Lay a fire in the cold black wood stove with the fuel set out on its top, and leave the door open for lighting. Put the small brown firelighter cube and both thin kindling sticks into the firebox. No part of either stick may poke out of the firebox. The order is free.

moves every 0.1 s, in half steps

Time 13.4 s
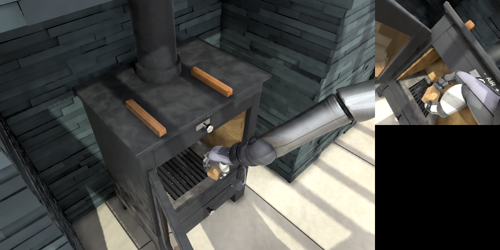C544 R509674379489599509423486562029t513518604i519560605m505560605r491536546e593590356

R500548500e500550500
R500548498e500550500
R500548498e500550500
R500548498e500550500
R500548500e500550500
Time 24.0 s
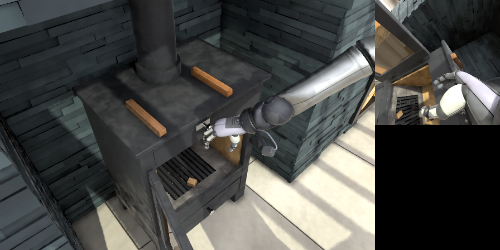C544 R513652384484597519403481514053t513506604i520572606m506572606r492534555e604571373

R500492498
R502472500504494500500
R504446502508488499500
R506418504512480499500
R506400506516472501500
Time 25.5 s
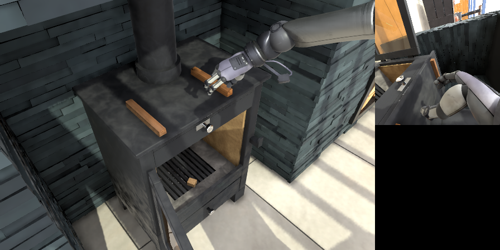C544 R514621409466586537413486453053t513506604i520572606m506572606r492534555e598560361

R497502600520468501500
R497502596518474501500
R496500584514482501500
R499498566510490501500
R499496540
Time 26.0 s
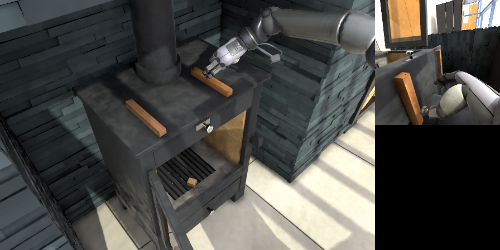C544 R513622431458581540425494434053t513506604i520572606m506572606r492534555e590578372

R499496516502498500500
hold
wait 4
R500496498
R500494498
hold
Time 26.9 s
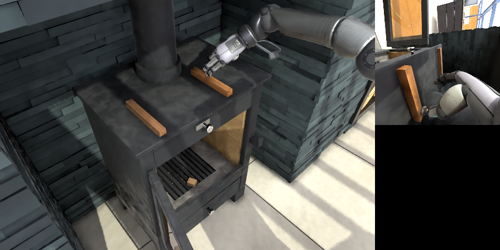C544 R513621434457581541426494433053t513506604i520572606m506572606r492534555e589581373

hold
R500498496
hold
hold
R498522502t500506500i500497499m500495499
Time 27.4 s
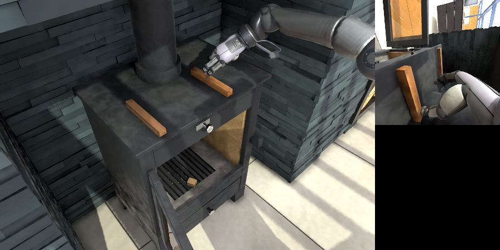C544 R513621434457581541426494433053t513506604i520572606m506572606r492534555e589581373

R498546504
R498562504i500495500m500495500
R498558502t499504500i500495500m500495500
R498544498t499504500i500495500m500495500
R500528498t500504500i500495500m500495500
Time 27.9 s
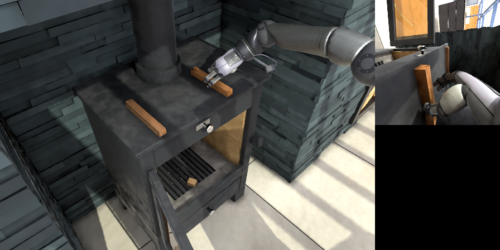C544 R513633435457581541426494433038t512513604i520565605m506564605r492534555e589585375

R500514498t500504500i500495500m500495500
Rt500504500i500495500m500495500
Rt500504500i500495500m500495500
Rt500504500i500496500m500495500
Rt500504500i500496500m500495500
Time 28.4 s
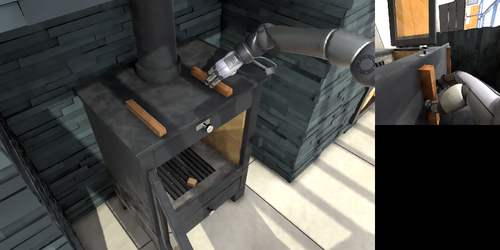C544 R513635435457581541426494433024t513520604i520557605m505556605r492534555e589586376

Rt500504500i500496500m500495500
Rt500504500i500496500m500495500
Rt500505500i500495500m500495500
Rt500499500i500495500m500501500
R500496498t500502499i499500500m500498499
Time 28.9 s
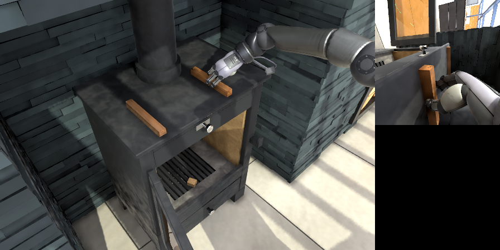C544 R513635435457581541426494433018t513521605i521552606m506552606r492534555e589586376

R500486498t501510498i499498499m499495498r500500499
R500472498t501517495i499495498m499492497r500500497
R500450496t501519494i499492497m499491496
R500438496r500500498
R500450496t501517495r500500498
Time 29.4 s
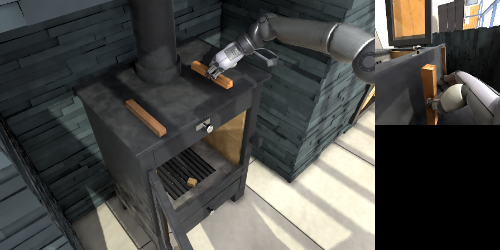C544 R513626435457581541426494433015t513524604i520553605m505551605r492534552e589584375

Rm500491496r500500498
Rr500500498
hold
Rr500501498
R500498494
R502496472
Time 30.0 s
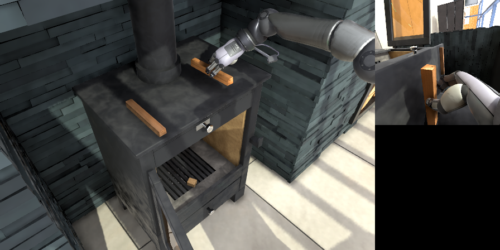C544 R512625435457581541426494433015t513524604i520552605m505551605r492535549e588583374

R504496444500502500500r500501498e532428474
R508492411500508502500e549400459
R510494387500516500500
R511494373500522500500
R513496367500526498500
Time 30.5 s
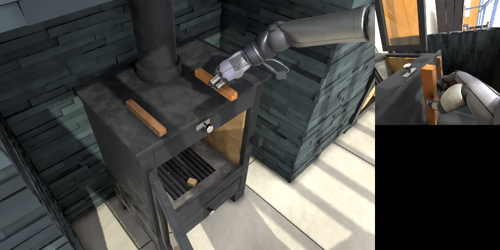C544 R514624414461580545419494441015t513524604i520552605m505551605r492536547e599564365

R513498365500530498500
R511498365500534500500
R511498365500534500500
R511498367500534498500
R511504371502532498500
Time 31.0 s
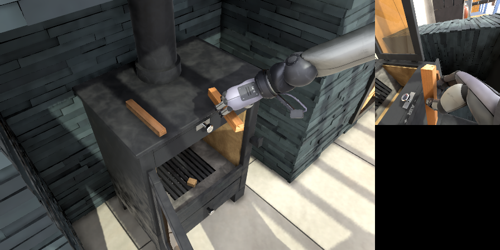C544 R517623385474580554407494464015t513524604i520552605m505551605r492536547e608550351

R512512379502528498500e509476457
R509532405500522500500e502498498
R506546435500516500500e494516528
R502538466e490520533
Re495512520
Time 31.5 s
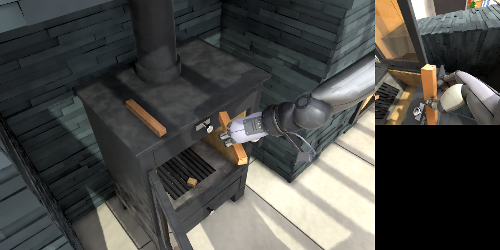C544 R519630368482580557403494477015t513524604i520552605m505551605r492536547e608549349

R500504494
R500500498
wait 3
R500500500
R500502500
hold
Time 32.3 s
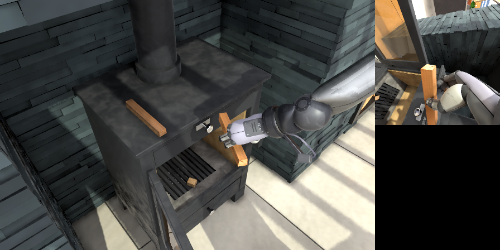C544 R519631368482580557403494477015t513524604i520552605m505551605r492536547e608550351

hold
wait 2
R500504500
R500514500e500514498
R500528498t500517495r500501500e500528496
R500540498e500542494
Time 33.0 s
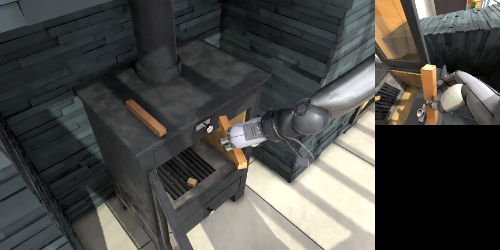C544 R519634368482580557403494477015t512524604i520552605m505551605r492536547e608552351

R498550498e498550502
R498560500e497558512
R498558500e497556510
R500552500e498552504
R500546498e502548498
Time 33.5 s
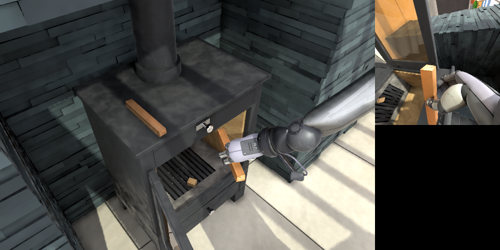C544 R519646368482580557403494477015t512524604i520552605m505551605r492536547e607564353

R500550498e500550500
R500548498e500550498
R500550498e500550500
R500550498e500550500
R500548500e500550498
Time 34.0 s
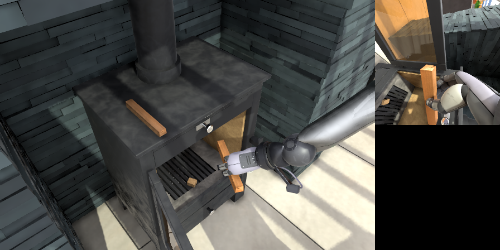C544 R519658368482580557403494477015t512524604i520552605m505551605r492536547e607575353

R500548500e502550498
R500550500e500552500
R500550498e500552500
R500550498e500552500
R500548498e500550498
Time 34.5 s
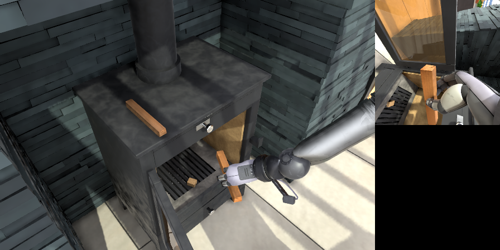C544 R519668368482580557403494477015t512524604i520552605m505551605r492536547e608587353

R500548500e500550500
R500546500e500548498
R498544500e500546496
R498538498e501542490
R500528498e503534486
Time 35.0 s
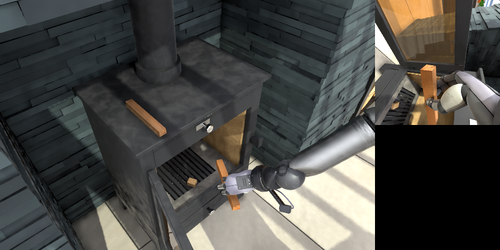C544 R519679368482580557403494477015t512524604i520552605m505551605r492536547e608597352

Re503520490
hold
hold
hold
R506526506500504500500
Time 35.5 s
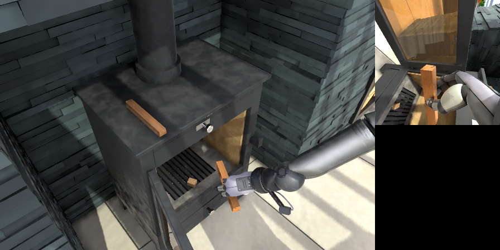C544 R519680368482580557403494477015t512524604i520552605m505551605r492536547e608600351

R513552511500508500500
R521584521500512500500
R524600526500518500500
R526610532500522500500e471580580
R525614538502526500500e465586573
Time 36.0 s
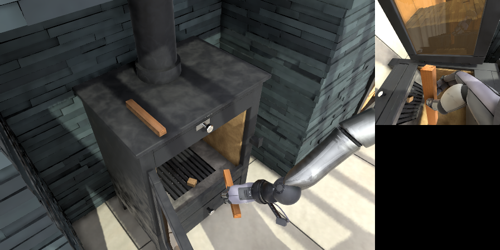C544 R523698373488580559401495487015t512524604i520552605m505551605r492536547e604611365

R519614547502528500500e460588561
R514612553502530500500e455588549
R506606564500532500500
R499600572500532500500
R488588583502530500500
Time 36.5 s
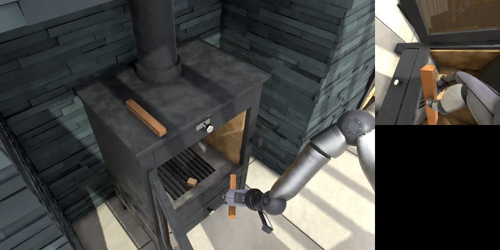C544 R527723386502580560401495510015t512524604i520552605m505551605r492536547e595631376

R478576592502530500500
R467560601502528500500t502517495m500490496e458566507
R457544605500526500500e460558501
R447526610500522502500e455550493
R441514610502520502500e451546485
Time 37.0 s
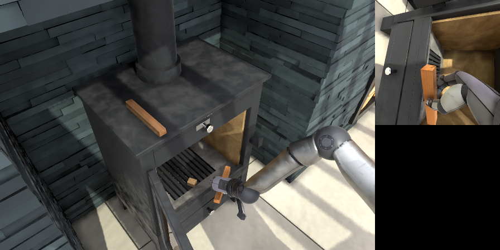C544 R518737411516579559406495533015t513523604i520552605m506551605r492536547e585645377

R439510610e449554483
R439516606500506500500e449570482
R446530596500502500500
R455544579
R469552548
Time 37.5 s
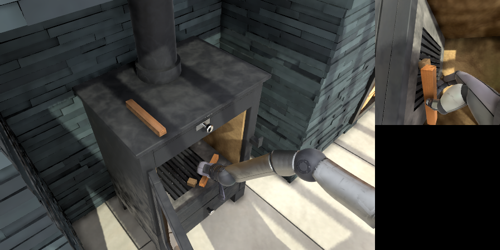C544 R507744433520579558408495538015t513523604i520552605m506551605r492536547e573661372

R484552523
R492544507
R496532502
R498516500
R500506500
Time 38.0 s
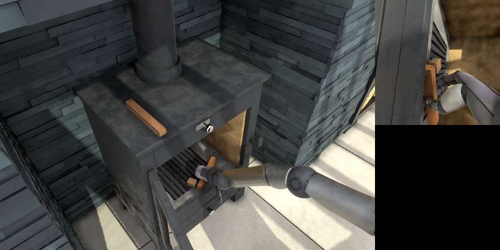C544 R506752434519579558407495537015t513523604i520552605m506551605r492536547e570674368

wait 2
Rt501513497i499495499m499493497
R500498498t500505499i500498500m500497499
R500496500t500499500i500501500m500501500
R500490500t500498500i500502500m500502500
R500472500t500497500i500503500m500503500
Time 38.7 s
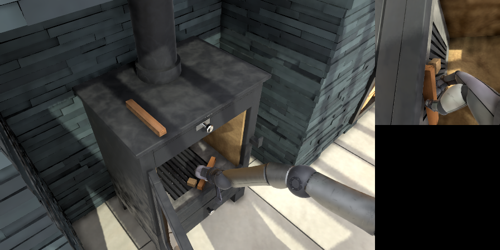C544 R506752434519579558407495537019t512521605i520554605m506553606r492536547e570674368

R502448496t500496500i500504500m500504500
R512430475t500489500i500512500m500513500r500499504
R522424446t500485500i500517500m500518500r500498505e538390531
R536436417500496500500t500489500r500498506e550392531
R543456397500490502500m499508500r500499504
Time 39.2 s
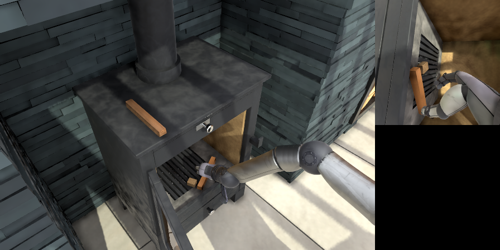C544 R510738424518579559407494536052t512507605i520571605m506572606r492534553e576655373

R548472386500480502500r500499503
R550480380498472502500
R550480382498468500500r500500501e559452518
R549476390498468500500m500500499
R538464415498474500500
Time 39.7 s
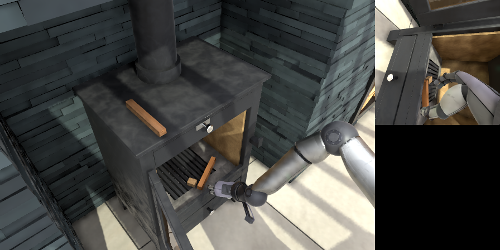C544 R520733400504580560401493515054t512506605i520572605m505573605r492534555e588642378

R528456440498482500500
R516464467500490500500
hold
hold
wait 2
R500496500
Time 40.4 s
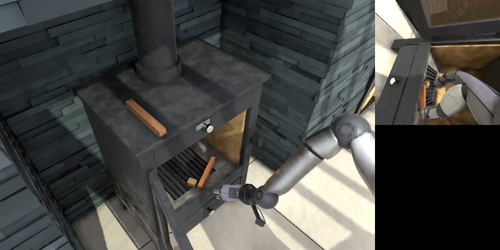C544 R523727394500580560401493509054t512506605i520572605m505573605r492534555e594636377

R500490500e502492502
R500478498e502482502
R500466498e502468502
R500456498e500456500
R500444500e502446498
